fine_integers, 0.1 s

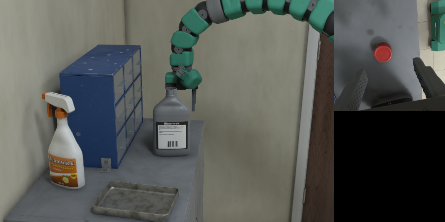R 667 -122 1005, -1 0 -100, -100 -7 1, 68. Camera 488 1411 1547, 14 -93 -34, -99 -15 -1
66694,-12200,100510,22971,-21365,-139,6801

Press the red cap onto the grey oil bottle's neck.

66841,-12404,97257,22998,-21392,29,6801
